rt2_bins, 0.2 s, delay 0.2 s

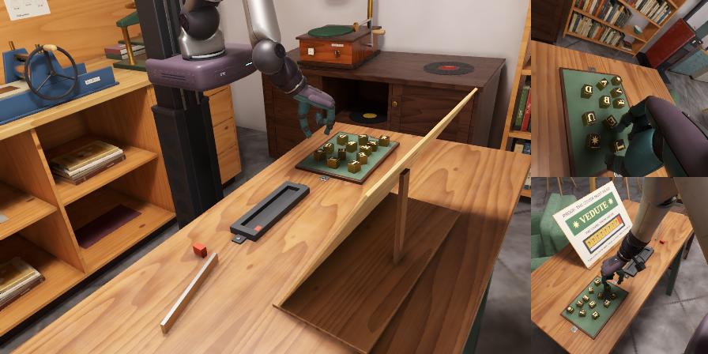R 494 -61 97, 0 -1 -100, 65 76 0, 19, tips 15 23 124, 16 71 125, 6 44 74, -10 40 67, -21 39 60. Base. Camera 1025 -912 528, -57 67 -48, 79 61 -9

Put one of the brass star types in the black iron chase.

0 128 129 125 128 126 140 203 128 128 128 128 128 128 128 128 128 128 128 128 128 128 128 128 128 128
